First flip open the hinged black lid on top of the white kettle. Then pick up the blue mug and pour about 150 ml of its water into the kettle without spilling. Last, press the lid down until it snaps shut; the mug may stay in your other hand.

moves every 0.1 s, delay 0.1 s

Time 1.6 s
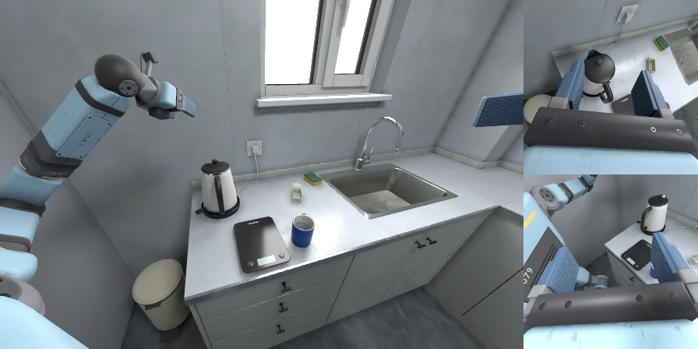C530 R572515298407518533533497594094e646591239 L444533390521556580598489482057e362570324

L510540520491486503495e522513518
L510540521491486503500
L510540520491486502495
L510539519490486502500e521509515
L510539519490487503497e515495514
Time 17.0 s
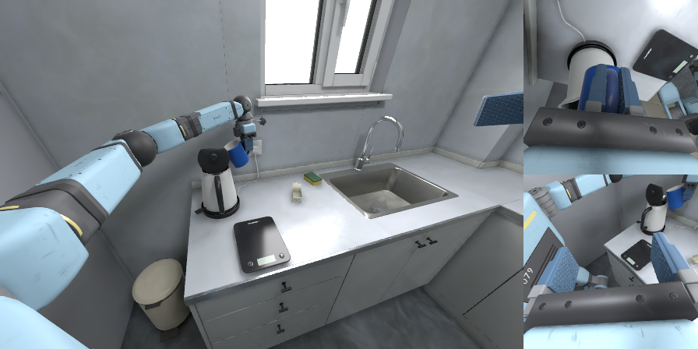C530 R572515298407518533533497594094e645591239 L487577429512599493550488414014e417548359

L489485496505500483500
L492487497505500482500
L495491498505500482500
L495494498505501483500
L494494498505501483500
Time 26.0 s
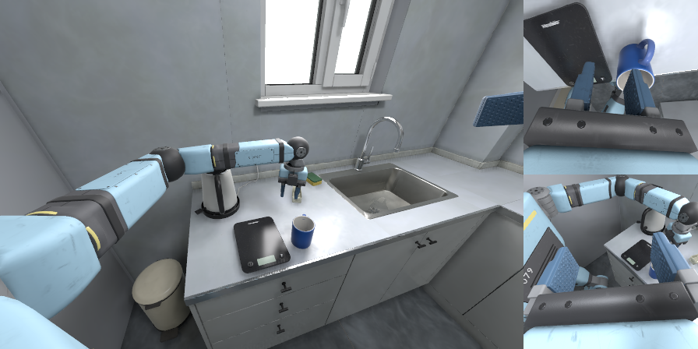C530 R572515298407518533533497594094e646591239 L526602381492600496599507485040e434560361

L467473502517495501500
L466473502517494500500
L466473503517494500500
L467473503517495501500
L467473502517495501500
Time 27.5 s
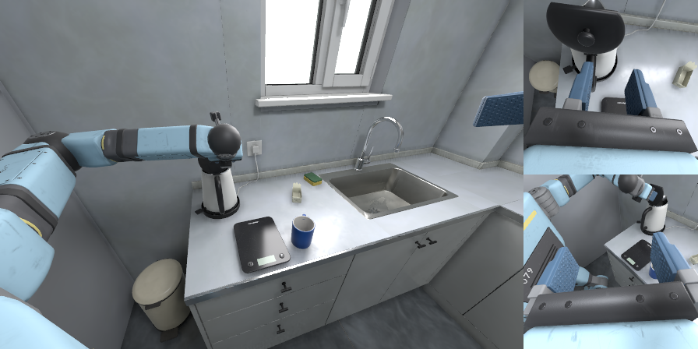C530 R572515298407518533533497594094e646591239 L468564384478555581597503525043e378544342

L477498508511496500500
L485505513506498501500
L492507514
L496506512
L498503506
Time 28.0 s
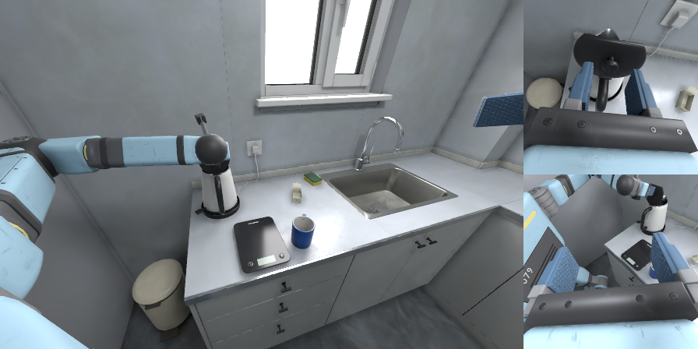C530 R572515298407518533533497594094e646591239 L460565390474545585596500529043e372546338

hold
hold
L500500500
hold
hold
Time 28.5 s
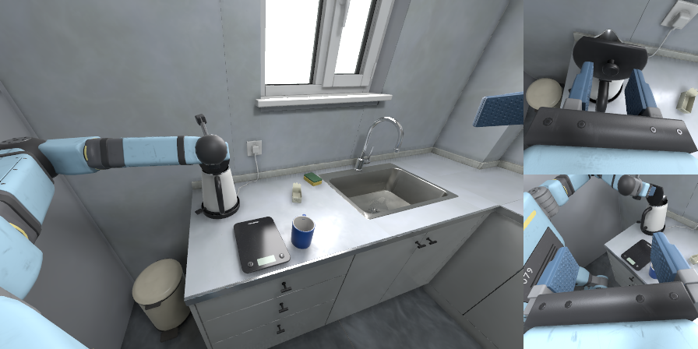C530 R572515298407518533533497594094e646591239 L460566390474545585596500529043e372546338

L501500501
hold
hold
hold
L498504507500500499497
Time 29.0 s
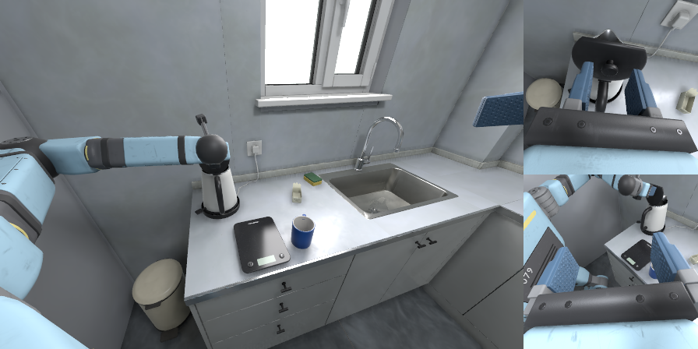C530 R572515298407518533533497594094e646591239 L460566390474545585596500529043e372546338

L496509514
L495510515500499500500
L495508513
L498504507
L499501502
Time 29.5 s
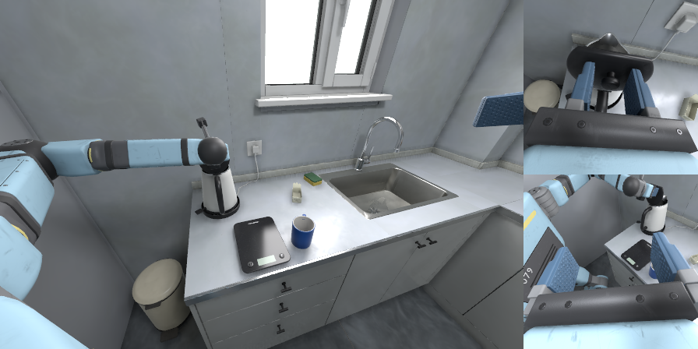C530 R572515298407518533533497594094e646591239 L458570397474545585595500530040e372547337

L500500500
L500500500500500500495
hold
hold
hold
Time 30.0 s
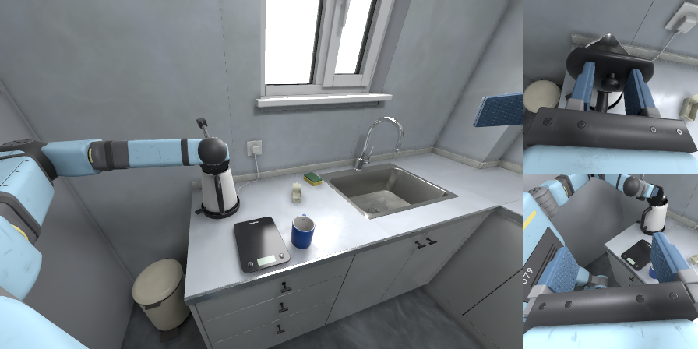C530 R572515298407518533533497594094e646591239 L458570397474545585596500530035e372547337

L500500500500500500495
hold
L500500500500500500495
hold
L500500500500500500495
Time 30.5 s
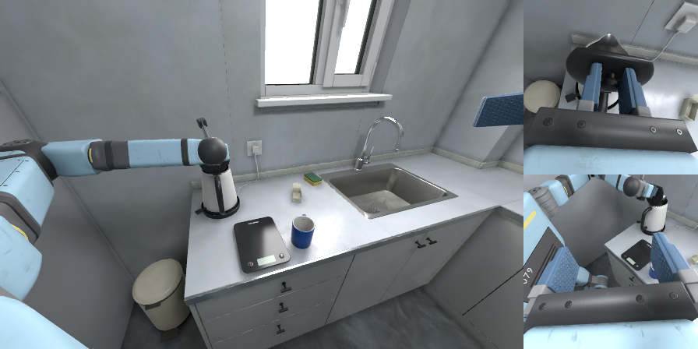C530 R572515298407518533533497594094e646591239 L458570397474545585596500530025e372547337

hold
L499500501499500500500
L497500508496500499500
L495501516493500498495
L493503521491500497500
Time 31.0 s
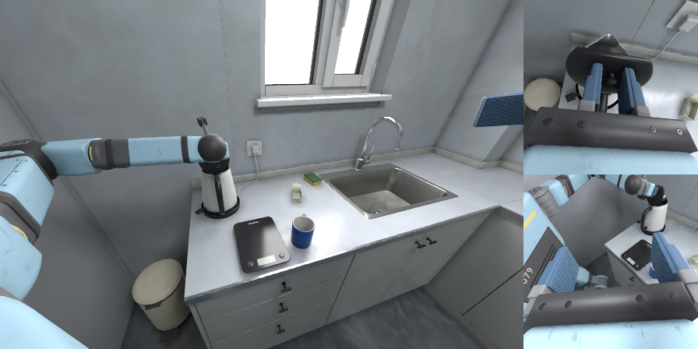C530 R572515298407518533533497594094e646591239 L457570399474549583596500529023e372547338

L493506523490500497500
L493510523489500497500
Re500501500 L493513522489500497500e501497501
L493516519489500497500
L494518517489500497500
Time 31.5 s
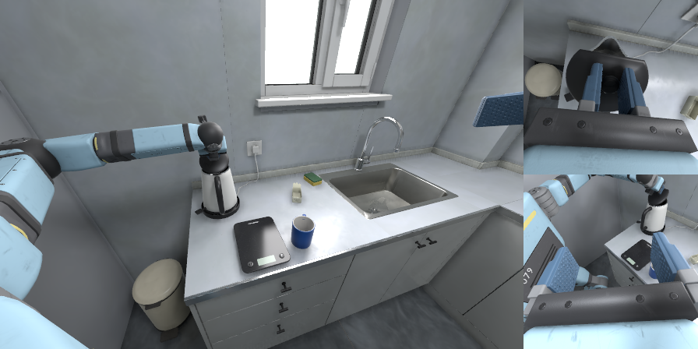C530 R572515298407518533533497594094e646591239 L453575412479568570596500530023e372546338

L495521515490500497500
L496521512491500497500
L497516507494500498500
L498510504497500499517
hold
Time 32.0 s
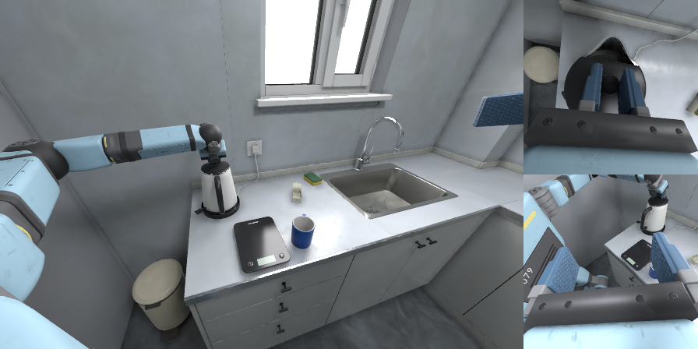C530 R572515298407518533533497594094e646591239 L452584418482578559596499529023e374548339

L499503502
hold
hold
hold
L502494494500500500503
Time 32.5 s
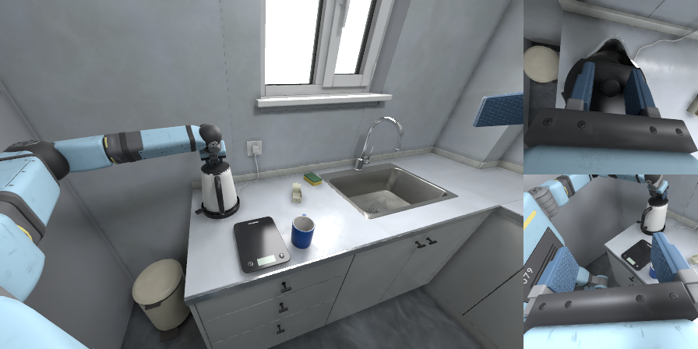C530 R572515298407518533533497594094e646591239 L451585418482579559596500529040e374548339

L504486488500500500510
L506476482
L507469477500499500507
L507468475
L506471477499500500503
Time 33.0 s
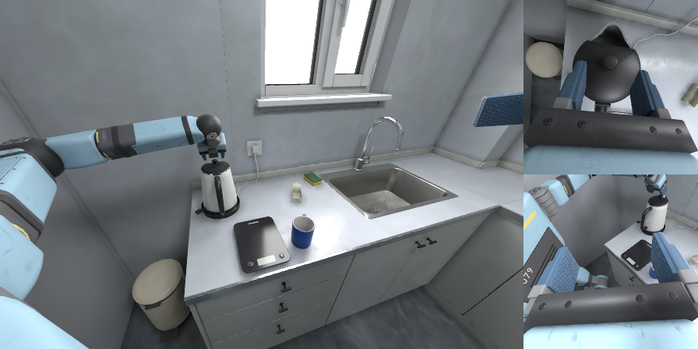C530 R572515298407518533533497594094e646591239 L454572408482579559595499530057e373545338

L505478482e499492499
L504485488500500500500e501491500
L502493495e500496500
hold
L500500500
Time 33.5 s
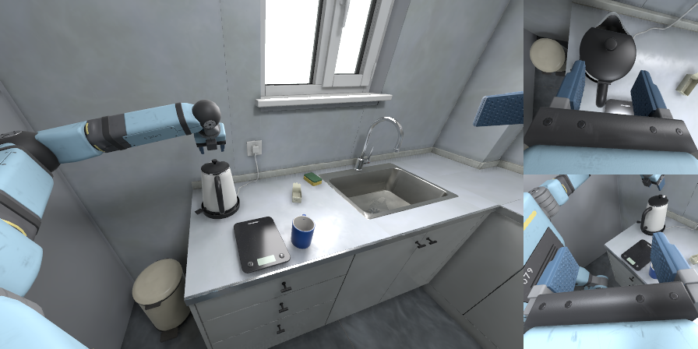C530 R572515298407518533533497594094e646591239 L456565402482579559595499530060e372542338

hold
hold
hold
hold
hold
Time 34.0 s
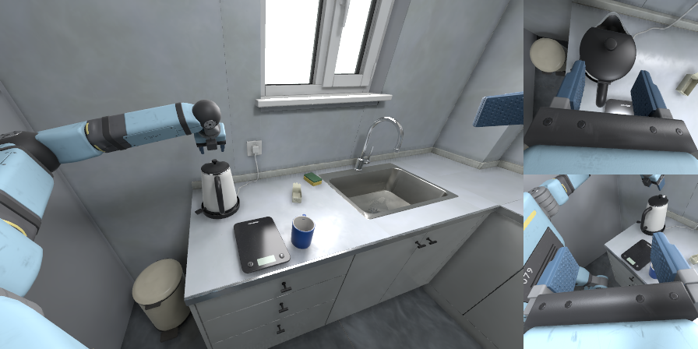C530 R572515298407518533533497594094e646591239 L456565402482579559595500530060e373542338

hold
hold
hold
hold
hold
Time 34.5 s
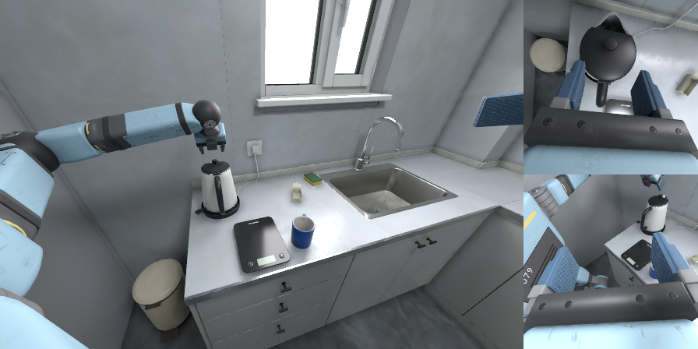C530 R572515298407518533533497594094e646591239 L456565402482579559595500530060e373542338

hold
hold
hold
hold
hold
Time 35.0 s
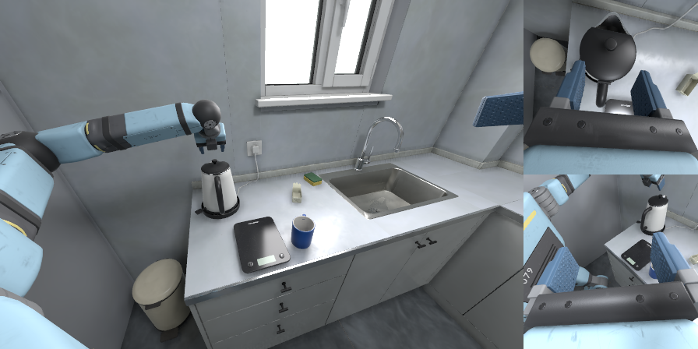C530 R572515298407518533533497594094e646591239 L456565402482579559595500530060e372542338

done
